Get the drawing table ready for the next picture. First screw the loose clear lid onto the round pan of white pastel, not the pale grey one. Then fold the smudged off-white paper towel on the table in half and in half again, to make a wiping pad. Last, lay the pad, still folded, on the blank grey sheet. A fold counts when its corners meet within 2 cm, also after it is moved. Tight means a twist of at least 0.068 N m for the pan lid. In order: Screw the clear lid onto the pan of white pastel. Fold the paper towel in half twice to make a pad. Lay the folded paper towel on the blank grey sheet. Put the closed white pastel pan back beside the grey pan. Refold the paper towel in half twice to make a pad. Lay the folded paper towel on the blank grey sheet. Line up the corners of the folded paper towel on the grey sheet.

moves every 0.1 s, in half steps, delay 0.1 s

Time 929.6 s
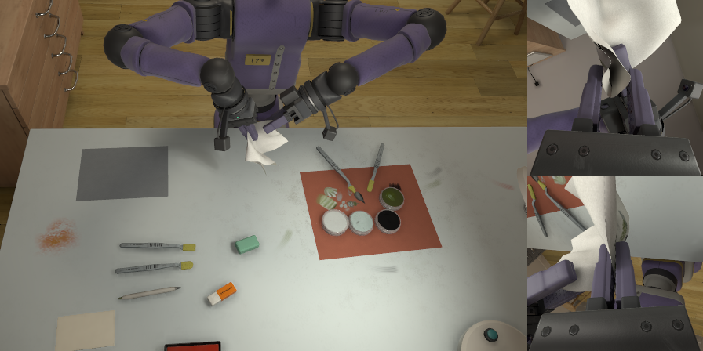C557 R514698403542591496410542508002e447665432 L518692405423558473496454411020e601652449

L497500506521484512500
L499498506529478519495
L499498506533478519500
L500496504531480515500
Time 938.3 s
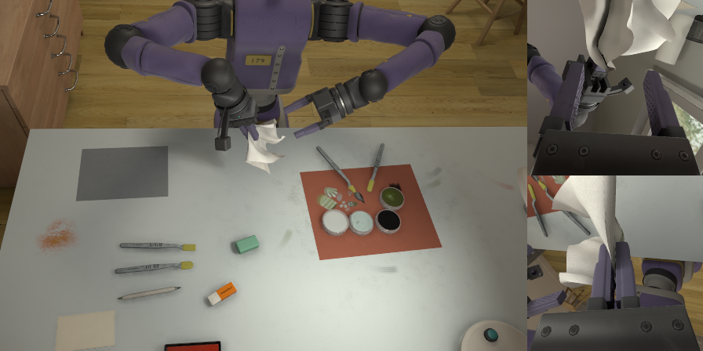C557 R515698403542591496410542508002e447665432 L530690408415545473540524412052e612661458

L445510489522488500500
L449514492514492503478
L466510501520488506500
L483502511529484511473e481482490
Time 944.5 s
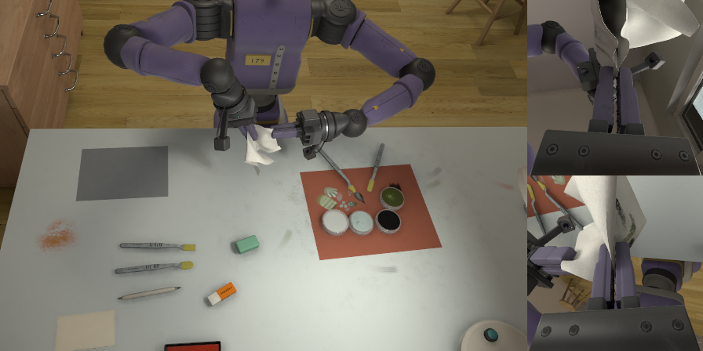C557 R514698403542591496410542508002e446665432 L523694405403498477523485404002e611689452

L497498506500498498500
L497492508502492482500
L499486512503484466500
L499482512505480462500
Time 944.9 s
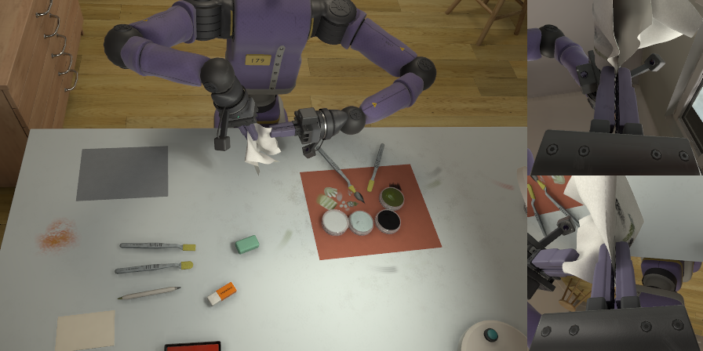C557 R515698403542591496410542508002e446665432 L523693405404507473526484405002e613680453

L499482512505480462500
L497480512503480462500
L499480510501480462500
L502484504500484474500
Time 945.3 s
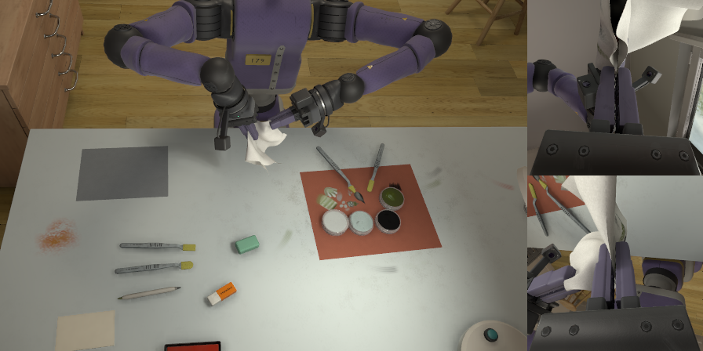C557 R515697403542591496410543508002e447665432 L522690408415535460535479409002e606651456

hold
L504494502
L504494502498500500500
hold
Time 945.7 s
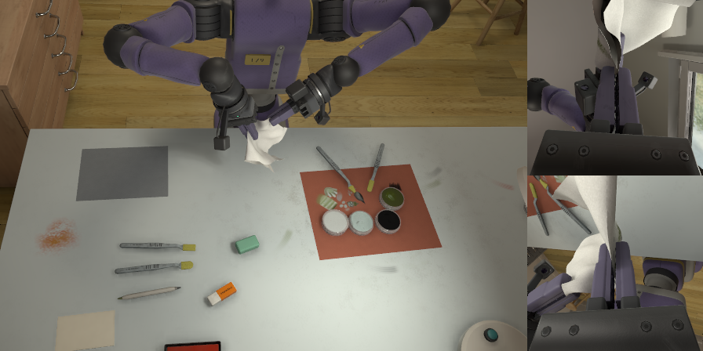C557 R515697403543590496410543508002e447665432 L523689408421542455538476411002e603647457

hold
L502496504500500500500
L502498502500500500522
hold
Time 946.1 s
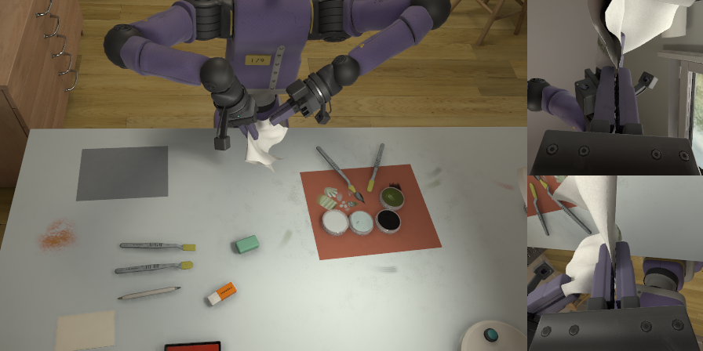C557 R515697403543590496410543508002e447665432 L523689408421542455538476411002e603646457

hold
L500496504
L505498506502504500512
L529502513506510503500
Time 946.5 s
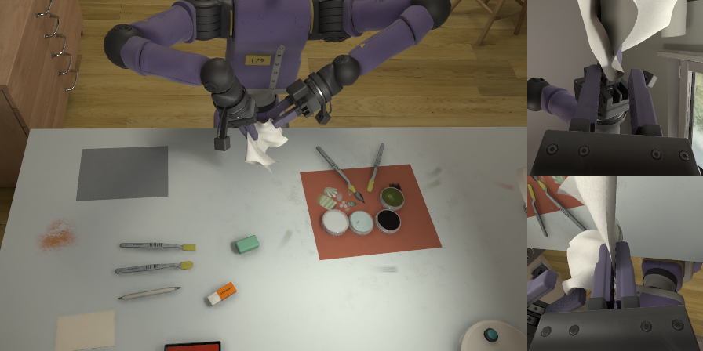C557 R514698403542591496410542508002e447665432 L523688408420542457537477410036e604646458

L551506516512516503508
L561516513514520495500e530528523
L559530509513518489504e523528512
L550538504509510489500e518526506
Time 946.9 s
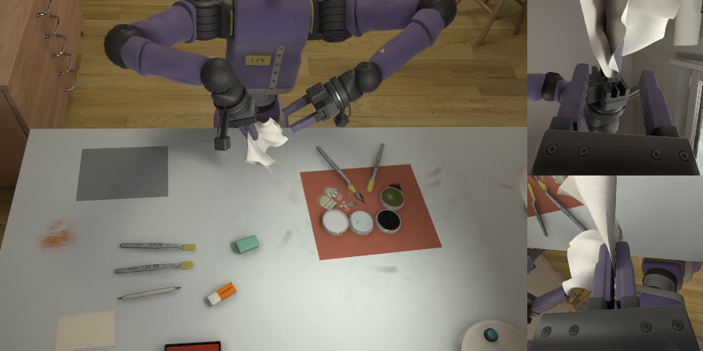C557 R515698403542591496410542508002e447665432 L536692410417548471524485404048e611653464

L536532503505502490500e512520503
L518516504
hold
hold
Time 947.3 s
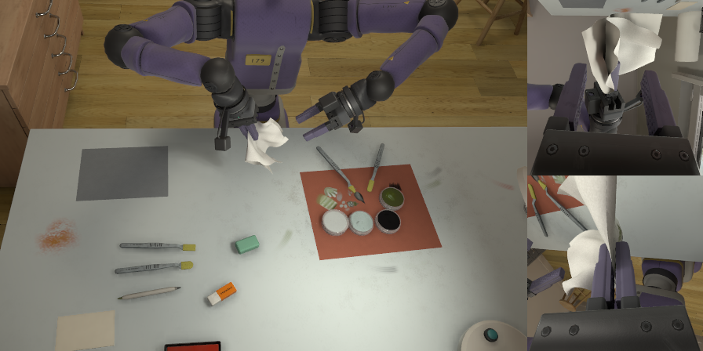C557 R515698403542591496410542508002e447665432 L541697410419551473523486404048e613655465

L488482503498502504496
L478466502497502512490e503514490
L470460501497502516500e503522484
L460462499494502520489e500520478
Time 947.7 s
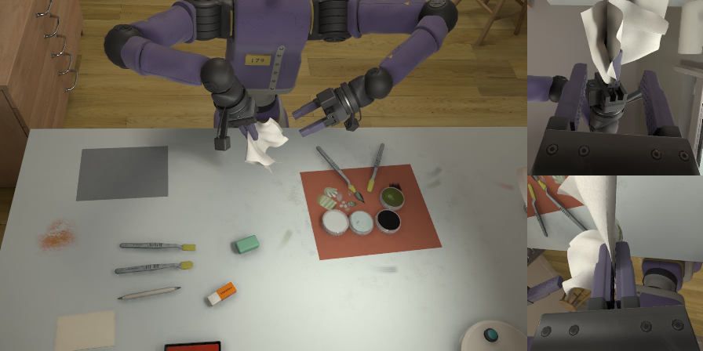C557 R515698403542591496410542508002e447665432 L536691410415545473523486404038e613657464

L448476496494502520500e487518461
L441492491497502514496e478516448
L433508486499502508500
L433518484500500504482
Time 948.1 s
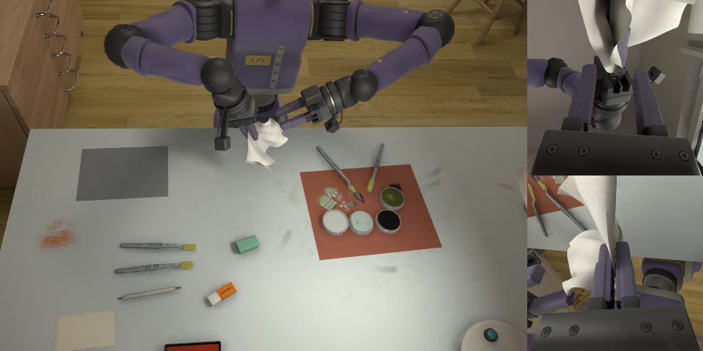C557 R515698403542591496410542508002e447665432 L523689407410535474522486404032e609660454

L455514492
L480506500498500500500
L494502505
hold
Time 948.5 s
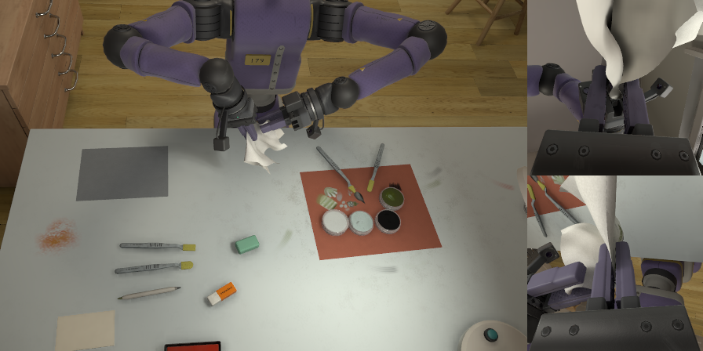C557 R514698403542591496410542508002e446665433 L517691406410535474523485404014e605660449

hold
L498502502500500500493
L498502502500500500493
L498500504500500498493
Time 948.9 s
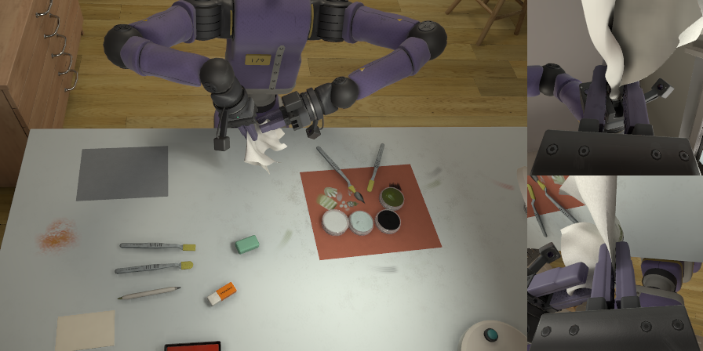C557 R514698403542591496409542508002e446665432 L517691406410534474523486404009e605660449

hold
L498502504500500500500
L498502502500500500495
hold
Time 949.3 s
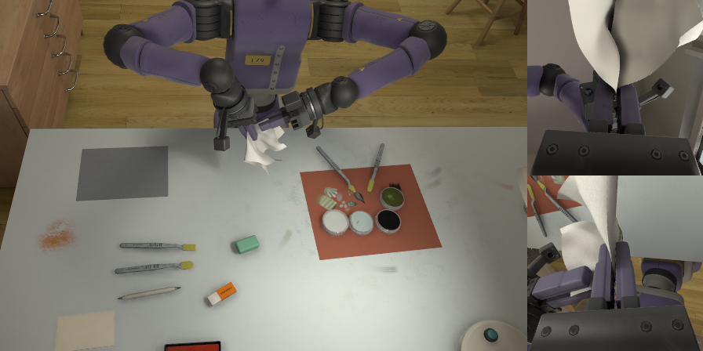C557 R514698403542591496410542508002e446665432 L517691406410535474523486404004e605660449

hold
L500500504
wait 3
L500500502500500500511
hold
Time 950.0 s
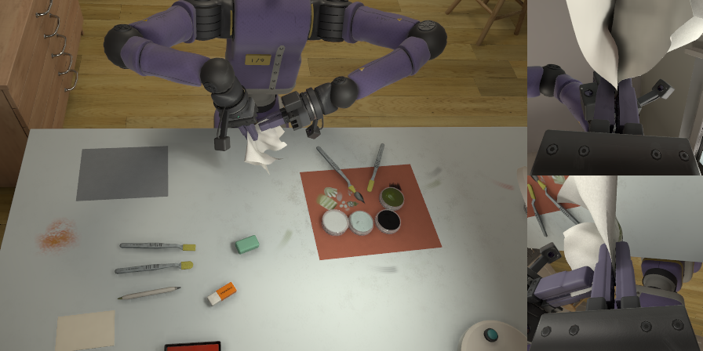C557 R514698403542591496410542508002e447665432 L517691406410535474523486404002e605660449

hold
hold
L500500504
L504508504
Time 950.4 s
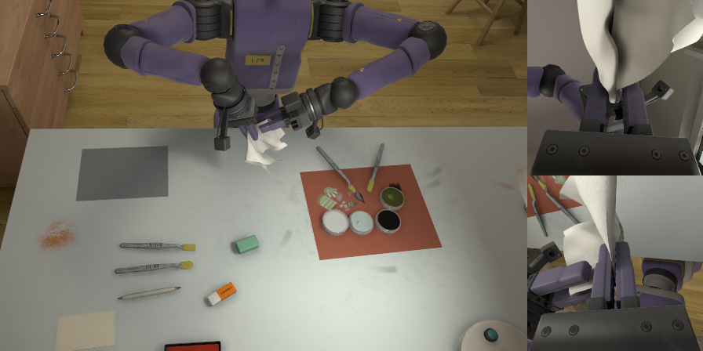C557 R515698403542591496410542508002e447665432 L517692406410535474523486404013e605660449

L508516505500500500487
L506512503
hold
hold
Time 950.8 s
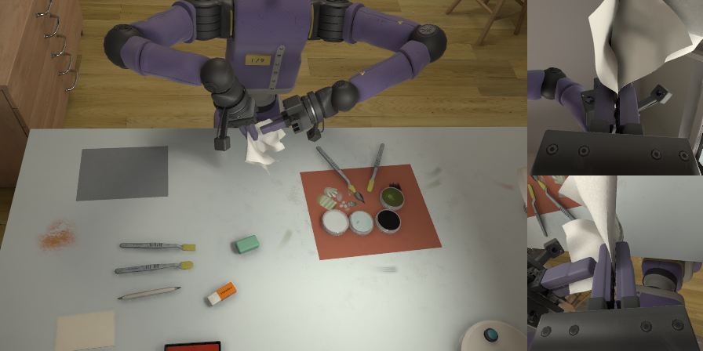C557 R515698403542591496410542508002e447665432 L518694406410535474523486404002e606662449

L500500504500500500511
hold
L502500502
hold
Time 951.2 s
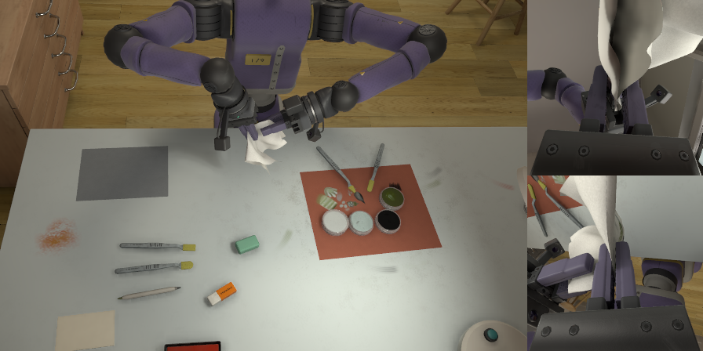C557 R514698403542591496410542508002e447665432 L518694406410535474523486404013e606662449

L500500502
L502504504497502510500
L504510504494502518487
L506508503
